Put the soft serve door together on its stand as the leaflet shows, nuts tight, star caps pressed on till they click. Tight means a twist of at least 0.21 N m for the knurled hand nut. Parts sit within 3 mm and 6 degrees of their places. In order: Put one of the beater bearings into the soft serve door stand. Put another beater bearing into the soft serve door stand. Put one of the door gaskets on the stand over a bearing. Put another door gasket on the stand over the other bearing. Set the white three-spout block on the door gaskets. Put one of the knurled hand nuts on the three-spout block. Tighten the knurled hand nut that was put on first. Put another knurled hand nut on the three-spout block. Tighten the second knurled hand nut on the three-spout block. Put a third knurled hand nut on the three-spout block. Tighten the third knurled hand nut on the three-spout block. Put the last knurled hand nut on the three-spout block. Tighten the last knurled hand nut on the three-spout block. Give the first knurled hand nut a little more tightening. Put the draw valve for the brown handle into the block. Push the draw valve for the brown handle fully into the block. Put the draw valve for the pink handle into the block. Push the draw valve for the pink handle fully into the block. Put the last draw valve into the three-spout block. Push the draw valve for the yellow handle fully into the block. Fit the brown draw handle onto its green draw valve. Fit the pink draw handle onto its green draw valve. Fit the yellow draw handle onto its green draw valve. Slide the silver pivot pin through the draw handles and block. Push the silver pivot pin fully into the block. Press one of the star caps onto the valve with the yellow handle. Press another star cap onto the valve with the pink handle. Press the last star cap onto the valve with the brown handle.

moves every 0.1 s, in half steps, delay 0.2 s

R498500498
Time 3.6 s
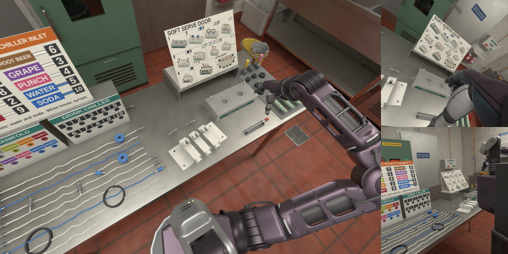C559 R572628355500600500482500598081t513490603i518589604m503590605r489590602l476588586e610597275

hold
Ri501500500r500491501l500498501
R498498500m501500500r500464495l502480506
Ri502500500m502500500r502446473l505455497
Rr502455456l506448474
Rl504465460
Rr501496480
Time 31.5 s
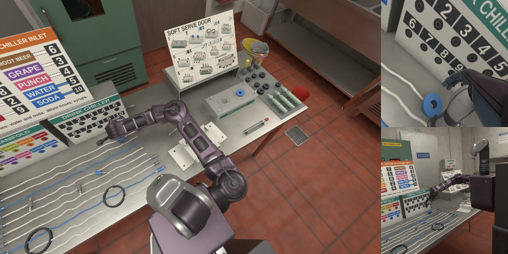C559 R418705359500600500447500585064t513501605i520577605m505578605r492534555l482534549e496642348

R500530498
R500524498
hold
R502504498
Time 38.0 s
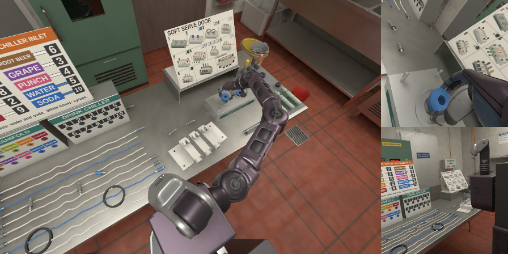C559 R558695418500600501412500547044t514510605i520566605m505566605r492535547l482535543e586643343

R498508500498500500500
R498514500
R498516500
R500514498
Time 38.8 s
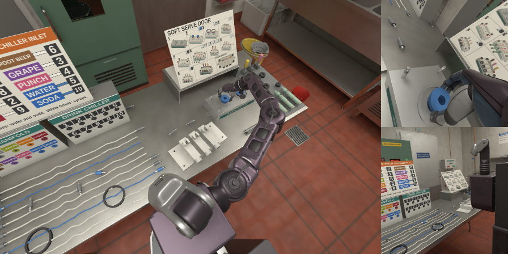C559 R558700418500600500412500547044t513510604i520566605m505566605r492536547l482535543e584644345

hold
hold
hold
Rt500508499i500496499m500496499
Rt501500500i500499500m500499500
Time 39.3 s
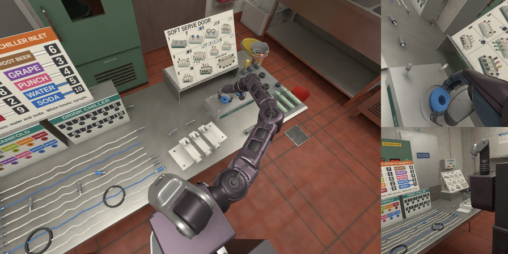C559 R558702418500600500412500547044t513510604i520566605m505567605r491536547l482535543e584645345

R498498496t500498500i500502500m500502500
Rt500496500i500504500m500504500
Rt500495500i500507500m500507500r500500501l500500501
Rr500499504l501498502
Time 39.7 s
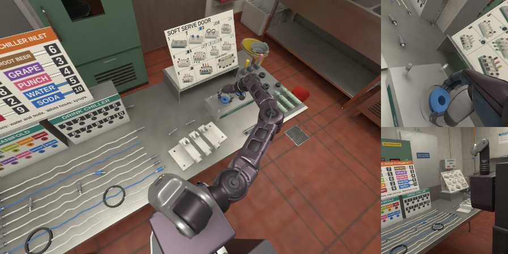C559 R558702418500600500412500547047t513508604i520568605m505568605r491536547l482535543e584645345

Rt500498500i500503500m500503500r500499503l500498504
Rt499500500m500502500r500498505l500499503
R498488498r500500503l500500502
R498468498m501502500r500501503l501500504
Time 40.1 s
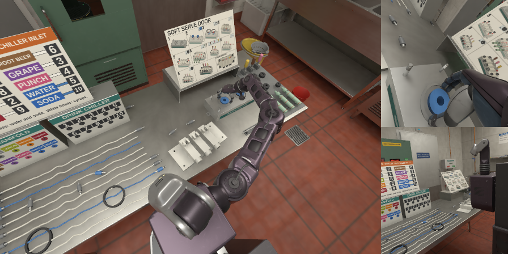C559 R558702418500600500412500547057t513504604i520574605m505572605r491535550l482533546e584645345

R489444491t500501500r500500502
R472426480500496500500l501499502
R449434462500492500500t500513500i500487500m500488500r500499502l500500501
R423462446500490500500t500513500e524484476
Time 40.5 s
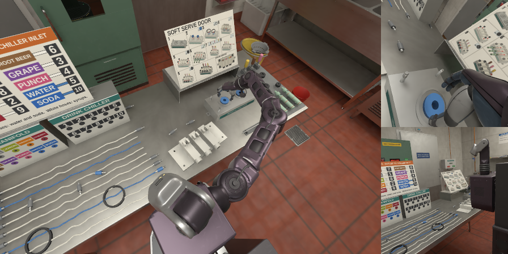C559 R557695417500600500412500547057t512505604i520573605m506574605r491535554l482533549e585644344

R408492433500488500500t500512500i500488500m500488500
R402506430500486502500t500501500i500499500m500499500
R402512430498486502500t501505499i499497499m500497499r500500499l500500499
R402512430498486500500t500502500i500497500m500496500r500499500l501500500
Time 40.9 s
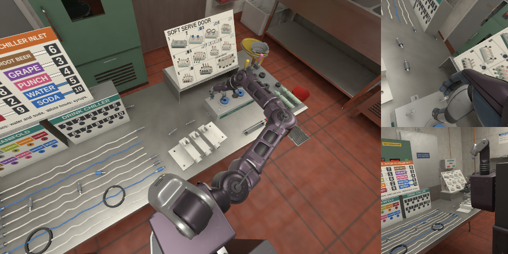C559 R542689407500600500409500541032t513517604i520561605m506562605r491534556l482533550e590640340

R402512430498486500500t500503500
R402510430500486502500t500499500i500501500m499500500
R402510430500486502500t500506499i500498500m500498499r500500499e477490518
R404512429500486500500t500502500i500499500m500499500r500501500e470486524
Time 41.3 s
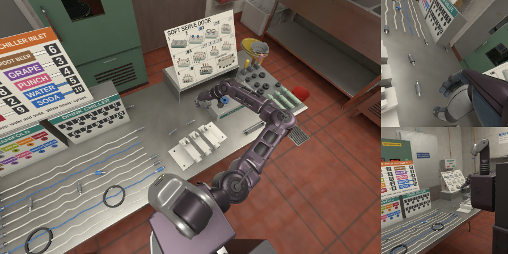C559 R523691393500600500405500532027t513519604i520558605m506558605r491533556l482533550e590641339

R404510427500486500500t500504500i500497500m500497500r500501499e464484527
R406512425500488500500t501508499i499495499m500494499r500500498l500500498
R406510423500488502500t500501500i500499500m500499500r501500500l499500500
R408510423498488502500t500497500i500502500m500502500r500500501l500500501
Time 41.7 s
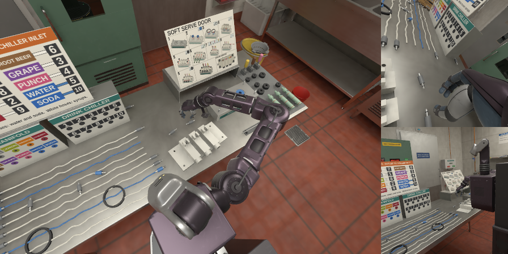C559 R503693379500600500403500522022t513522604i520557605m505557605r492534555l483533550e585638344

R409510421498490502500t499495501l500500501
R411510421500490500500e430482534
R413512419500490500500
R413510419500492500500
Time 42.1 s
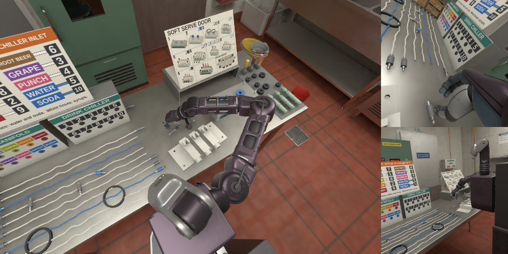C559 R485695364500600500401500515023t513522604i520557605m505558605r492534556l482533550e574636351

R413512415500492500500
R417510416500492502500
R419510414500492502500
R419510412500494502500e396512510
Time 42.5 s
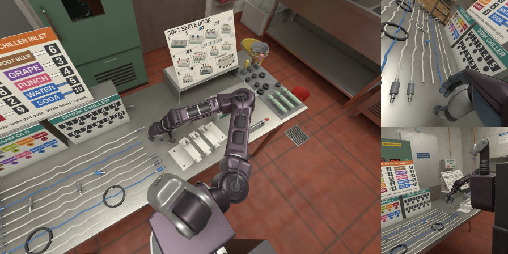C559 R468698348501600500400501509024t513521604i520558605m505558605r492534556l482533550e556634357

R419512410500494500500e388510503
R420512408500496500500
R422510408500496500500
R425510410500496502500
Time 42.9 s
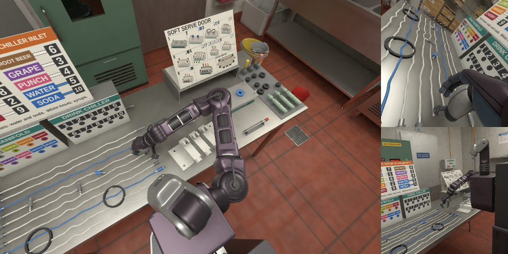C559 R451700330500600500400501504024t513521604i520558605m505558605r492534556l482533550e535637360

R422510408500494502500
R424510408e393520460
R422510406500496500500e392516452
R425512410502496500500e399514446
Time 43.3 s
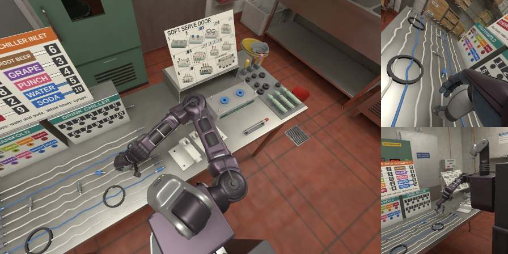C559 R436702312500600500400500501024t513521604i520558605m505558605r492534556l482533550e512642356

R425510410502494502500e407532437
R431512415e425562440
R444514432500496502500e448578448
R467526461e475576466
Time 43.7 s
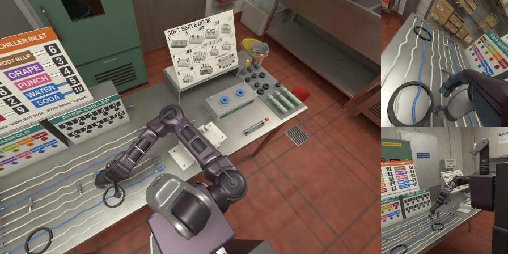C559 R420704294500600500400500498024t513521604i520558605m505558605r492534556l482533550e491645345

R487524483e493550483
R498516494e500522494
Re500506498
R500500498500500500500
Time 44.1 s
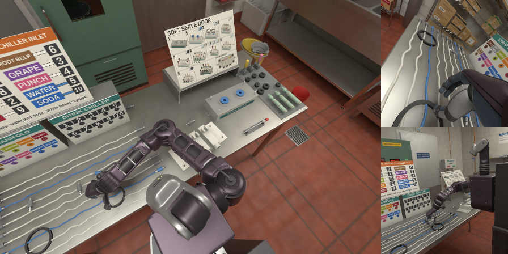C559 R414709287500600500400500497024t513521604i520558605m505558605r492534556l482533550e484659337

hold
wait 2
R502500500
R502506502
R502518504e508522501
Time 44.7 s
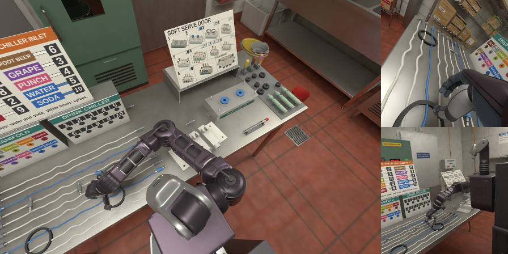C559 R414709287500600500400500497024t513521604i520558605m505558605r492534556l482533550e484659337

R500528504e512538499
R500534504e513554493
R500532504e513552491
R500528502e511540493
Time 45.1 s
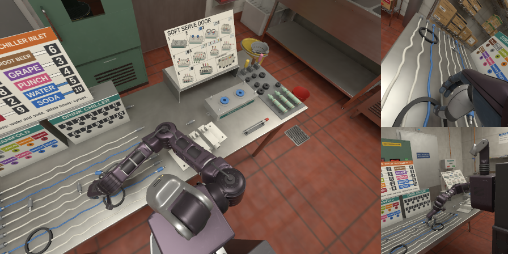C559 R414713288500600500400500497024t513521604i520558605m505558605r492534556l482533550e485663337

R500518498e508526495
R500508498
hold
hold
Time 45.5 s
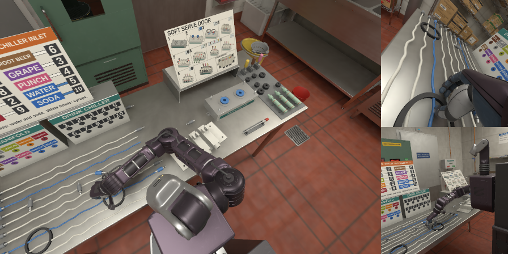C559 R414718288500600500400500497024t512521604i520558605m505558605r492534556l482533550e488672335

Rt500505500i500497500m500496500
hold
Rt500505500i500496500m500496500
Rt500505500i500496500m500496500
Rt500504500m500496500
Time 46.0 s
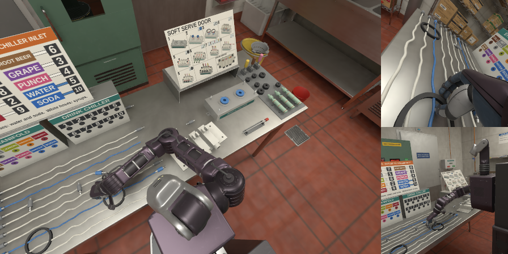C559 R414718288500600500400500497018t512524605i520555605m505555605r492534556l482533550e488672335

Rt500505500i500496500m500496500
Rt500505500i500496500m500495500
Rt500505499i500496500m500495500
Rt500506499i500496500m500495500
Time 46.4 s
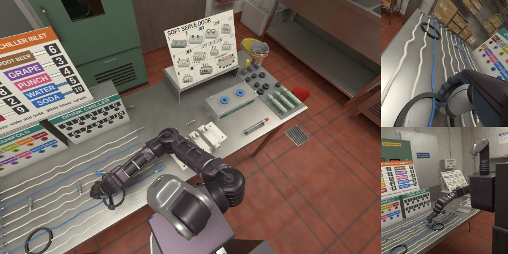C559 R414718288500600500400500497010t513528605i520551605m505550605r492534556l482533550e488672335

Rt500504500i500496500m500499500
Rt500501500i500496500m500501500
Rt500502499i500498500m500499499
Rt501507498i499498499m500495498r500500499
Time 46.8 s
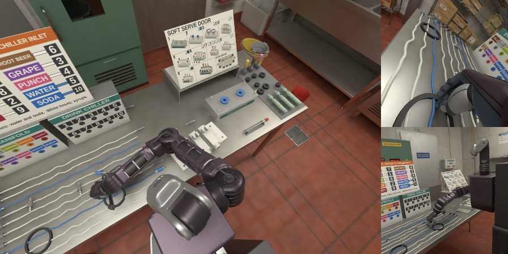C559 R414718288500600500400500497005t513530605i520547605m505548606r492534556l482533550e488672335

Rt501513495i499495497m499493497r500500497l500500498
Rt502517494i498494497m499492497l501500498
hold
Rr500500498l501500498
Ri499493498r500500498
Rr500500498l500500498
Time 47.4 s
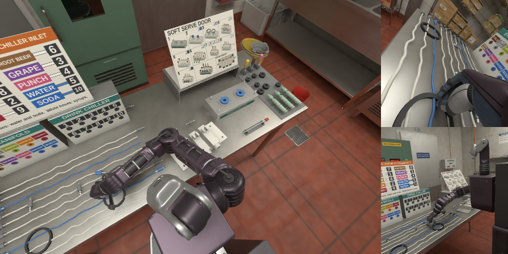C559 R414718288500600500400500497003t513532604i519547605m505547605r492534553l482533548e488672335

hold
Rt501515494i499493497r500500498l500500498
R500498498
R500482498
R502458500r500501498l500501498
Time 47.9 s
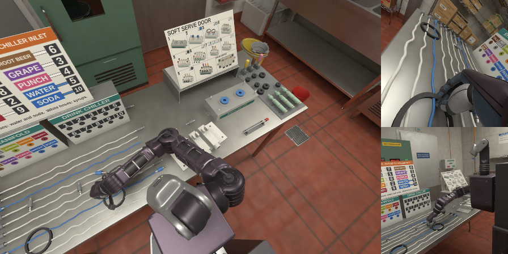C559 R414718288500600500400500497002t513532604i520546605m505547605r492534551l482533546e488672335

R504426506500502500500e497456516
R511408515500506500500e498420528
R529410538500514500500e515404543
R547428562500522500500r500501499l500501499e541396555
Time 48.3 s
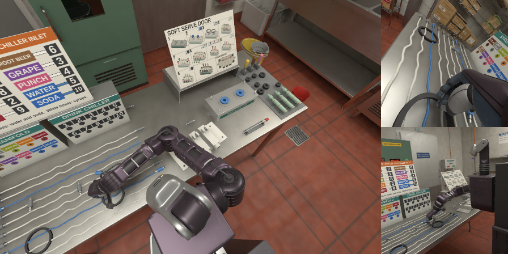C559 R415710289500600500400500498002t513532604i520546605m505547606r492534548l482534544e487668337

R561456583500528500500e561418555
R568480593500530500500e575436554
R570494597500532498500
R570498597500532498500
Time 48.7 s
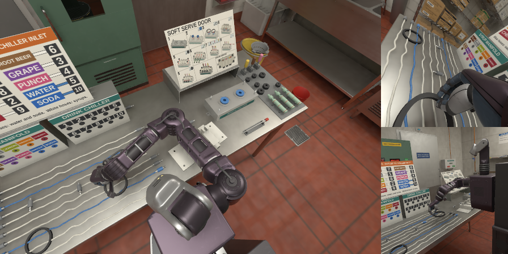C559 R423695300499600500401499511002t513532604i520546605m505547606r492535547l482535543e494649346

R568496597500534498500e585464535
R570498597500534498500e591452531
R568496595500532500500e592464525
R570496595500532498500e592486519
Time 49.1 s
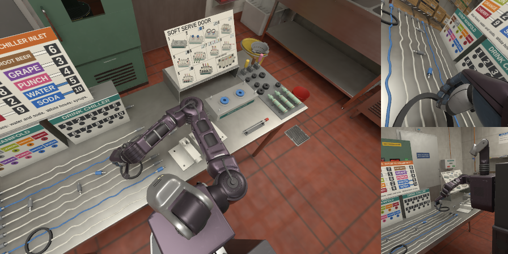C559 R437695320499600500406500533002t513532604i520546605m505547606r492535547l482535542e511643356

R570494595500532498500e593494515
R570498593500534498500t500510496i499496498m500495497r499501500e591496509
R572496593502534500500
R573496590502534500500t500511496i499495498m500494497
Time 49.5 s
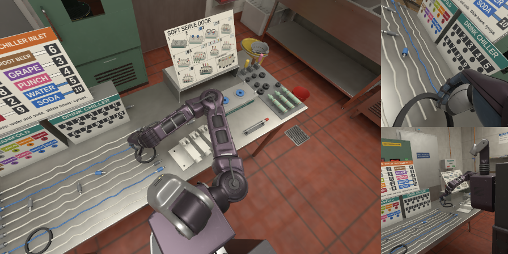C559 R451694339500600499415500553002t513532604i520546605m505547606r492535547l482535542e530638360

R577494588502534498500t501512496
R579496586500534498500t501513495
R579496584500534500500e577496484
R583496584500536500500
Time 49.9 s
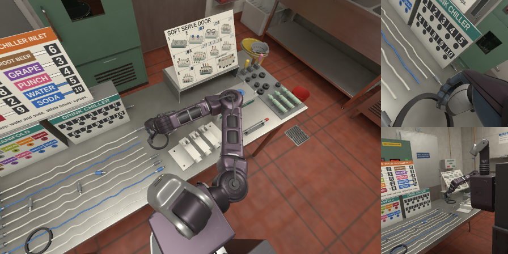C559 R466693358499600500430500571003t512531604i520546605m505547605r491536547l482535542e548639359

R587494579502536498500t501514495i498494498m499493497
R586494575502536498500t501515495i498493498
R588496573500536500500
R592496573500536500500e556504475
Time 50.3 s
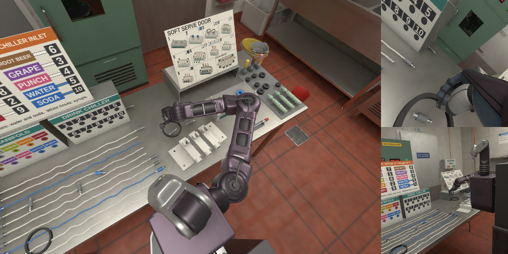C559 R483692375499600499450500586003t512532604i520546605m505547605r491536547l482535542e563639356

R594496569500536498500i499493497m500492496e550500476
R596496567502536498500e542498477
R597496562502536498500
R599494560502536500500
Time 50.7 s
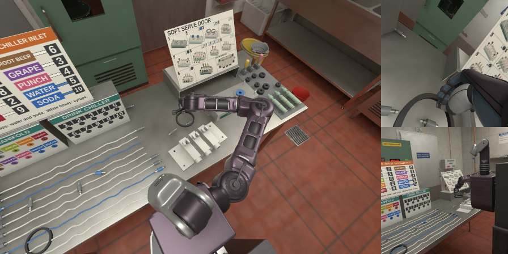C559 R502692390499600499473501596002t512532604i520546605m505547605r491536547l482535542e574640351

R601494558500538500500
R601494556500538500500
R605494554500538498500
R606494550502536498500
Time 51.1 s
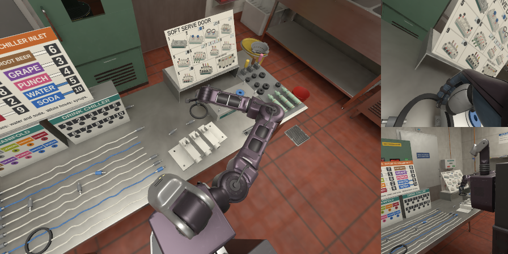C559 R522691402499600499498501600002t512532605i520546605m505547605r491536547l482535542e582641346

R606496546502536498500
R606496546502536500500e511496489
R608494546500538500500
R608494546500538500500
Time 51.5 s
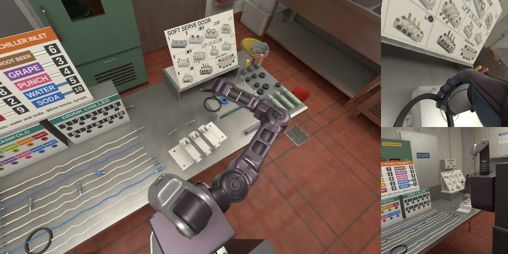C559 R543690413500600500523501597002t512532605i520546605m505547605r491536547l482535542e587642342

R608494546502538498500
R606494546502536498500
R602494542500534498500
R593494539500532498500
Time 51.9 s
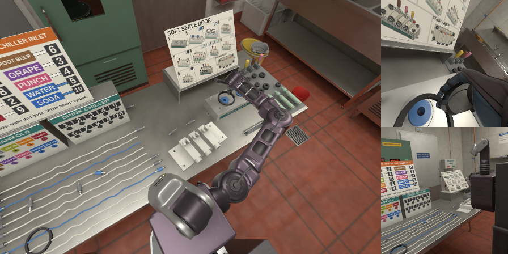C559 R566690423499600499548501588002t512532605i520546605m505547605r491536547l482535542e588641342

R571494530502526498500
R548496520502518498500
R523496510
hold
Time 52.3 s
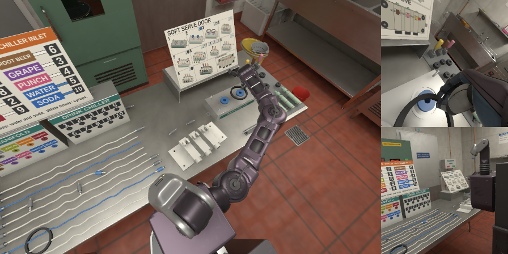C559 R585689430499600499566501575002t512532605i520546605m505547605r491536547l482535542e583642346

hold
hold
hold
B501499500
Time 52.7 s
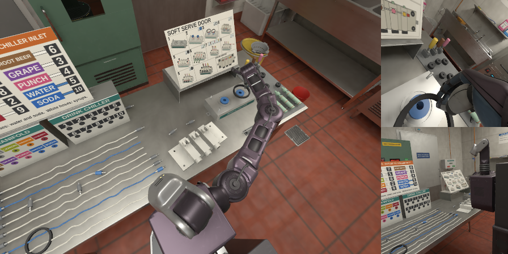C559 R588689432500600499568501573002t512532605i520546605m505547605r491536547l482535542e581642347

B506493500
R500500498 B513484500
R500504502500502500500 B517478500
R500506506 B515481501
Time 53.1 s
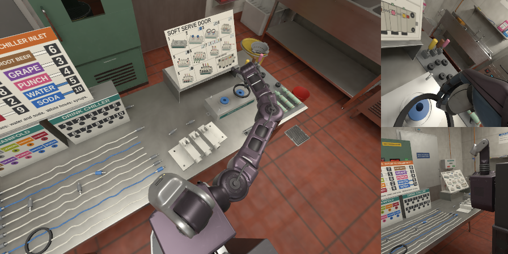C559 R588688433500600500568500573002t512532605i520546605m505547605r491536547l482535542e582642348

hold
hold
hold
hold
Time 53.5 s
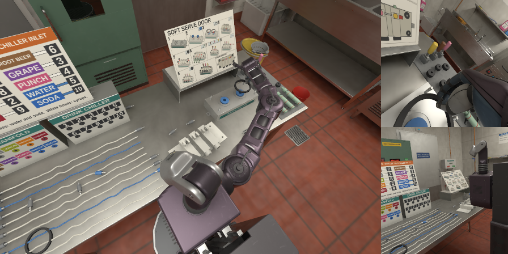C559 R591690443500600499569501573002t512532605i520546605m505547605r491536547l482535542e584642357

Rt502515494
hold
hold
hold
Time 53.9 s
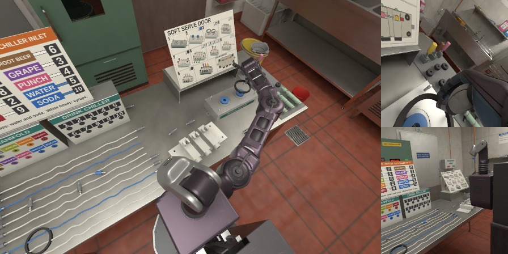C559 R591689442500600500569500573002t512532604i520546605m505547605r491536547l482535542e584642356

hold
hold
R498518498
R498536496
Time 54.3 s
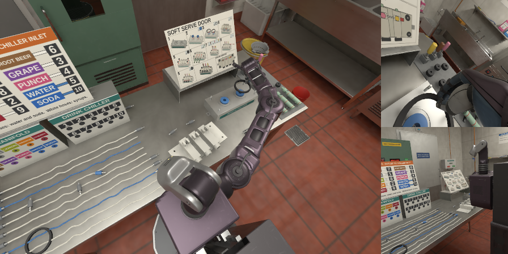C559 R591689441500600500569500573002t512532604i520546605m505547605r491536547l482535542e584642356

R498542496
R500536498
R500522498
R498510498
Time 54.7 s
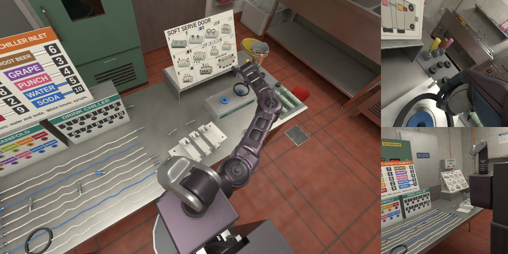C559 R591696441500600500569500573002t512532604i520546605m505547605r491536547l482535542e584644356

hold
hold
hold
R496502498496500494500
R494508500491500487500
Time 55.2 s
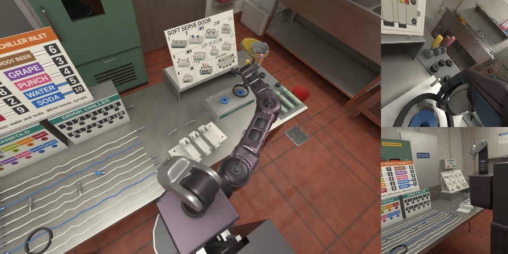C559 R591698442500600500569500573002t512532604i520546605m505547605r491536547l482535542e584645357

R492512501491500485500
R494510500493500489500
R498508498495500492500
hold
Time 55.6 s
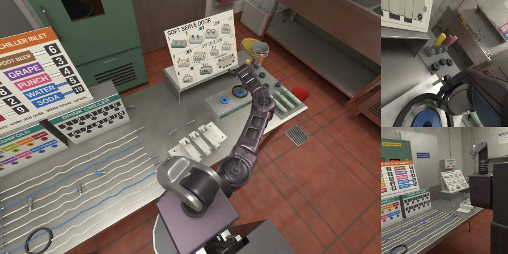C559 R590700442507600495569499573002t512532604i520546605m505547605r491536547l482535542e580646359

R504502494
R505500490
R505500490504500504500
R504500494509500507500
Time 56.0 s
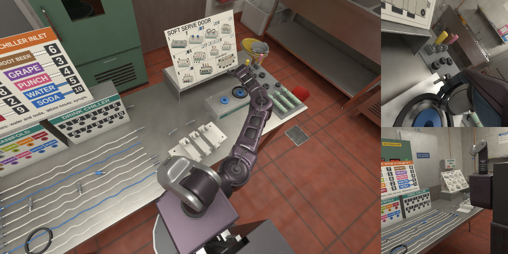C559 R591701442510599493569498573002t512532604i520546605m505547605r491536547l482535542e578646360

R502502496511500511500
R502502496511500511500t501511496i499495498m500495498
Rt500504499i500498499m500498499
Rt500499500i500501500m500501500
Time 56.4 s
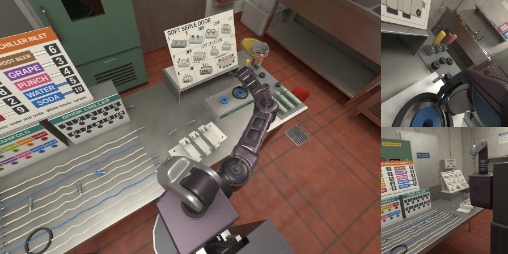C559 R591702441505600499569498573002t513532604i520546605m505547605r491536547l482535542e582646358

Rt500497500i500503500m500503500
Rt500495500i500505500m500505500
Rt500495500i500506500m500506500r500498502l500499503
Rr500498503
